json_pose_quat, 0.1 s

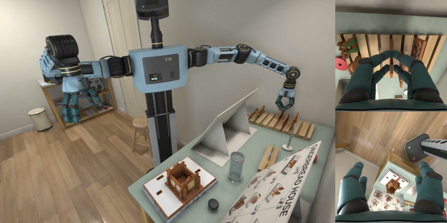R 383 -359 363, 0 0 -100, -86 50 0, 112, tips 19 -66 131, 19 66 131, -19 66 131, -19 -66 131. L 264 730 104, 0 0 -100, 86 51 0, 0, tips 19 7 131, 19 -6 130, -19 -8 132, -19 11 131. Base. Camera 982 -178 606, -87 19 -45, 25 96 -8
{"right": {"position": [0.383, -0.359, 0.363], "rotation": [0.001, 0.498, -0.867, 0.001], "gripper": 0.112, "thumb": [0.019, -0.066, 0.131], "index": [0.019, 0.066, 0.131], "middle": [-0.019, 0.066, 0.131], "ring": [-0.019, -0.066, 0.131]}, "left": {"position": [0.264, 0.730, 0.104], "rotation": [0.001, -0.497, -0.868, -0.002], "gripper": 0.000, "thumb": [0.019, 0.007, 0.131], "index": [0.019, -0.006, 0.130], "middle": [-0.019, -0.008, 0.132], "ring": [-0.019, 0.011, 0.131]}, "base": [0.000, 0.000, 0.000]}

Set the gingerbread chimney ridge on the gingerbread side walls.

{"left": {"position": [0.271, 0.718, 0.126], "rotation": [0.001, -0.482, -0.876, -0.001], "thumb": [0.019, 0.006, 0.130], "index": [0.019, -0.003, 0.129], "middle": [-0.019, -0.002, 0.129], "ring": [-0.019, 0.006, 0.129]}}
